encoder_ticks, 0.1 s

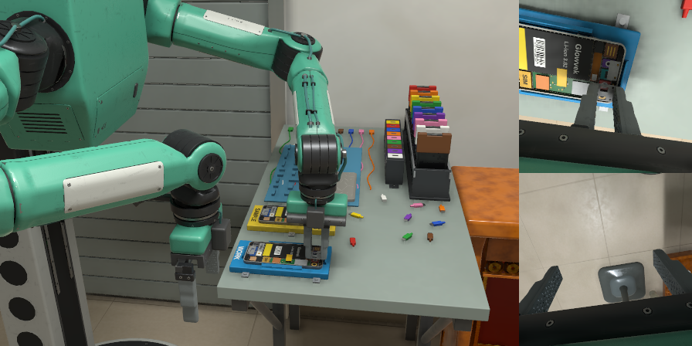R joints 63 79 -79 132 -104 82 -127, 395 -361 149, 0 0 -100, 0 100 0, 110. L joints 74 8 -100 85 76 -77 -10, 537 -67 42, -1 1 -100, 100 1 -1, 19. Torso joints 692. Base. Camera 626 -1063 666, -18 89 -41, 98 18 -3
2770,2950,1154,3548,870,2985,603,110,2895,2136,910,3010,2909,1170,1936,19,692,0,0,2048

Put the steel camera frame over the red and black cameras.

2770,2950,1154,3548,870,2985,603,110,2891,2133,908,3005,2904,1175,1935,17,692,0,0,2048
